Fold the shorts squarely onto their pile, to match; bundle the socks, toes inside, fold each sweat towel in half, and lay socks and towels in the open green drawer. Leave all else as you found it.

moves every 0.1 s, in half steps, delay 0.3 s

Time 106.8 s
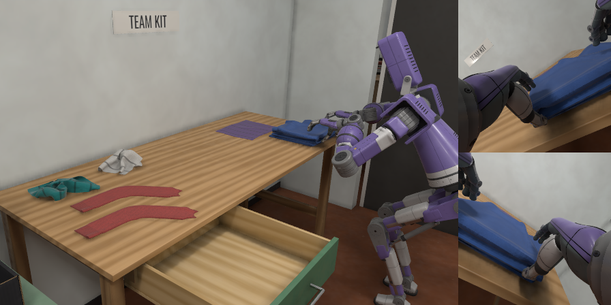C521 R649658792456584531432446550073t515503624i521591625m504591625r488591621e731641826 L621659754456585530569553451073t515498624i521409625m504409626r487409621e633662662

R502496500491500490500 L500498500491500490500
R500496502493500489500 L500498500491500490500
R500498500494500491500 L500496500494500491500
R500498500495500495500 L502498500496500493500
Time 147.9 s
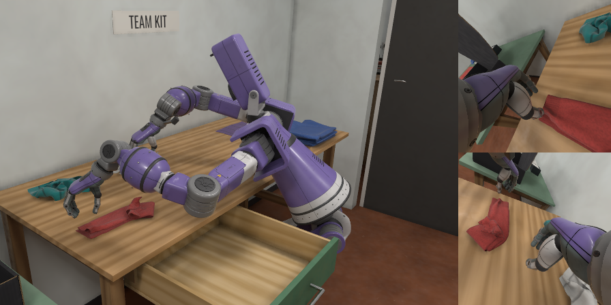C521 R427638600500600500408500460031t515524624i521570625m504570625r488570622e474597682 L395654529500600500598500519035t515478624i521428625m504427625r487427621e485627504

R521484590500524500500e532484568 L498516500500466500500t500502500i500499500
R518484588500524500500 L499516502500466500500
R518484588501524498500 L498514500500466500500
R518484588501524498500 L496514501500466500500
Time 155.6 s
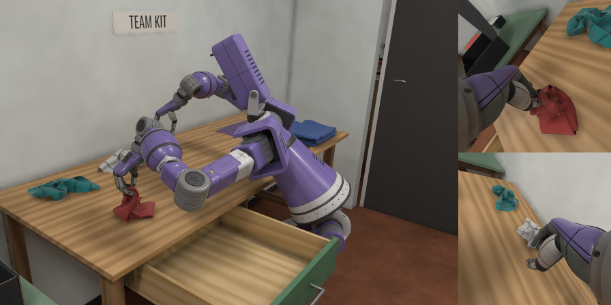C521 R439628654500600500400500509031t515524624i521570625m504570625r488570622e497592719 L425652560516598507588482543000t515461625i521448626m504450625r487453622e479625509

L523538509501506498500
L516530507501504498500
L509518504
L502510501500502498500
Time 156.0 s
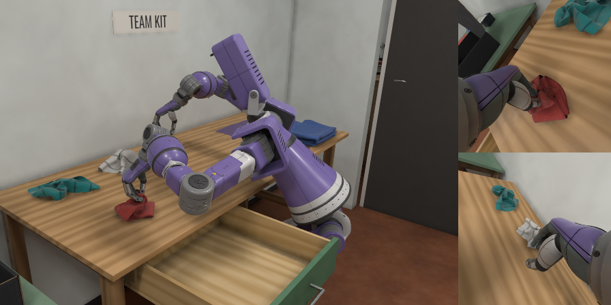C521 R439628654500600500400500509031t515524624i521570625m504570625r488570622e497592719 L430659562519598507590480539000t515461625i521448626m504450625r487453622e482627507

hold
L500500500
hold
hold
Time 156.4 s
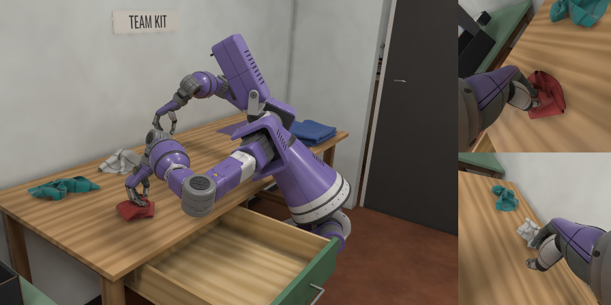C521 R439628654500600500400500509031t515524624i521570625m504570625r488570622e497592719 L431662563520598507590479537000t515461625i521448626m504450625r487453622e483628506

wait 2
L500500502
L499502506502498500500
L501506512503496497500
L502506516503494495500
L502506516501494498500
L500504510502496500500
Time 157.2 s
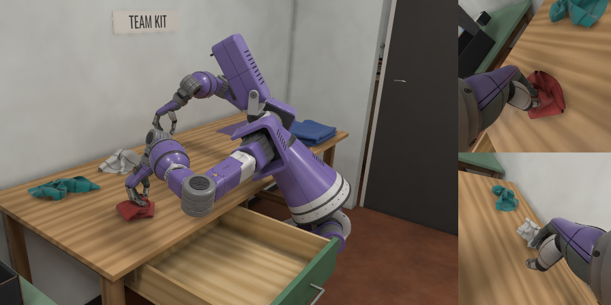C521 R439628654500600500400500509031t515524624i521570625m504570625r488570622e497592719 L431662564520597509590478538000t515461625i521448626m504450625r487453622e482628507

hold
L500500500
hold
hold
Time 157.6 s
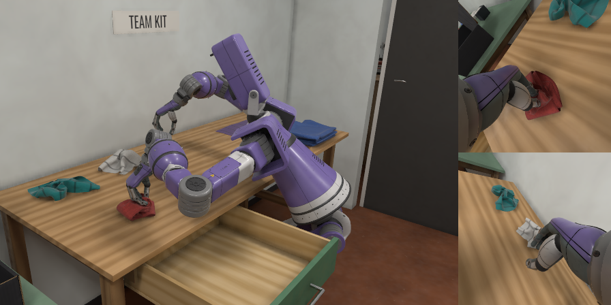C521 R439628654500600500400500509031t515524624i521570625m504570625r488570622e497592719 L431663567521597510588476540000t515461625i521448626m504450625r487453622e480629508

hold
Lt504467484i498521490m501507496r500498500
Lt502485493i499507496m500496499r500492501
Lt501508499i500489499m500489500r499481501
Lt500518500i500483500m499484500r499478501
Lt500522501i500482500m500484501r501486499
Lt500514501i500487500m500488501r501491499
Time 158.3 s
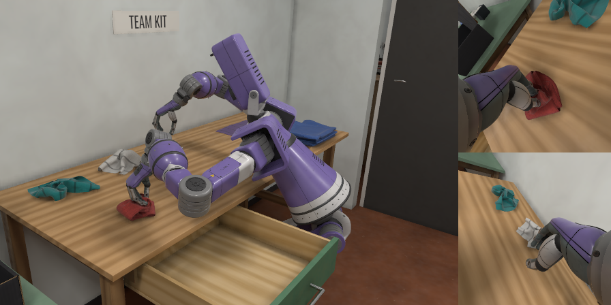C521 R439628654500600500400500509031t515524624i521570625m504570625r488570622e497592719 L431663567521597510588476540000t515459624i521446626m504447624r487448622e480629508

Lt500504500i500492499
hold
hold
hold
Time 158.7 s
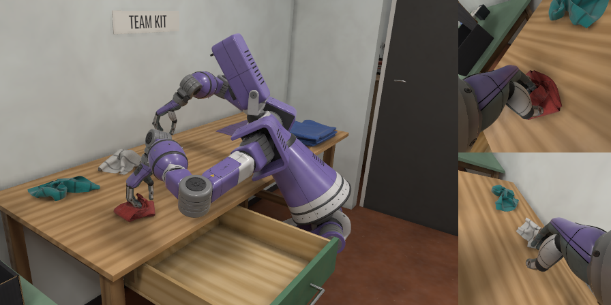C521 R439628654500600500400500509031t515524624i521570625m504570625r488570622e497592719 L431663567521597510588476540036t515479625i521427626m504429625r488429622e480629508

Li500501500
L505500503
L509500504i500502500
L514500507500500498500i500502500
L518500506
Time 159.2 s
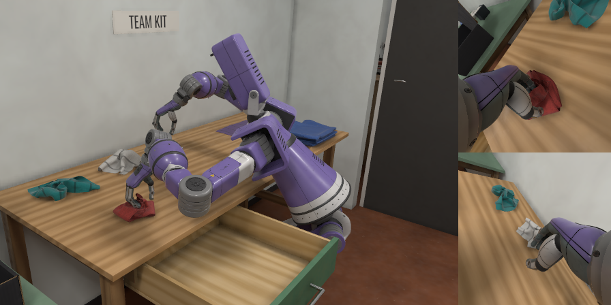C521 R439628654500600500400500509031t515524624i521570625m504570625r488570622e497592719 L432663567521597510588476540037t515478624i521426625m504428625r488427622e480629508

L518500508
L518500508
L518500508
L516500509
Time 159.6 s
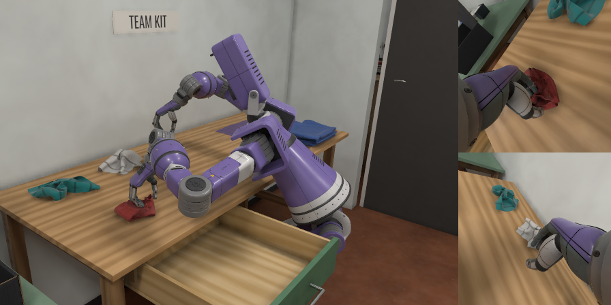C521 R439628654500600500400500509031t515524624i521570625m504570625r488570622e497592719 L435663568522597510588476541036t515478624i521427625m504428625r488427622e480629508

L516498509
L518498508
L518496508
L518496508498502500500e498492499
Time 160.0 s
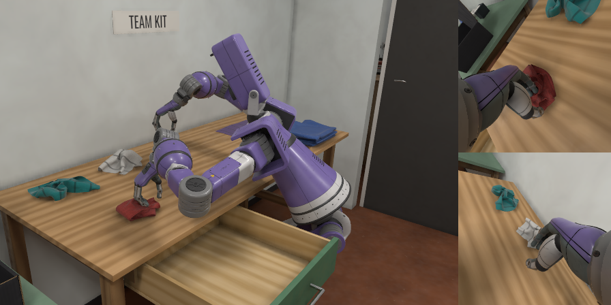C521 R439628654500600500400500509031t515524624i521570625m504570625r488570622e497592719 L439662570522597510588476541036t515478624i521427625m504428625r488427622e480630508

L516494509499500502500e496488501
L516490507499500502500e498488499
L513488505499500502500e496488501
L512490506e496488501
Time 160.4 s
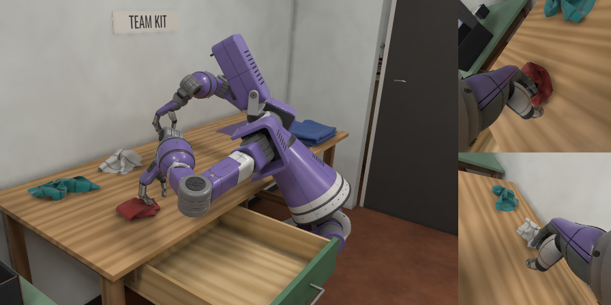C521 R439628654500600500400500509031t515524624i521570625m504570625r488570622e497593719 L442662572521597509589477540036t515478624i521427625m504428625r488427622e480628508

L510492506e496488501
L507494504500500502500e499490502
hold
L500500500500500500500
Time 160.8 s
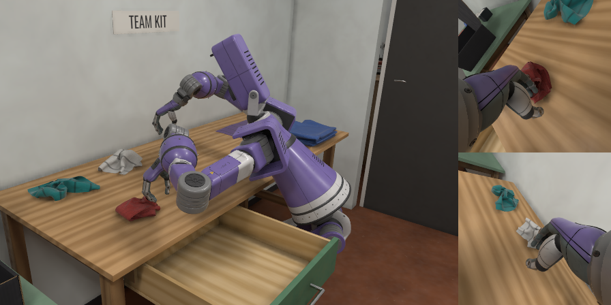C521 R439628654500600500400500509031t515524624i521570625m504570625r488570622e497593719 L445659573520598509589478541036t515478624i521427625m504428625r488427622e479626509

R500502500
hold
hold
L500488500499504502500
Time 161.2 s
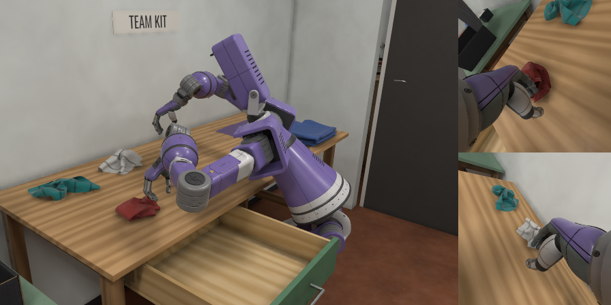C521 R439629654500600500400500509031t515524624i521570625m504570625r488570622e497592719 L445659573519598509589479541036t515478624i521427625m504428625r488427622e479625509

L499472502497510507500
L493454506496516511500e496472499
L487444507495522515500e495466503
L475440508495528515500
L461444507497532513500
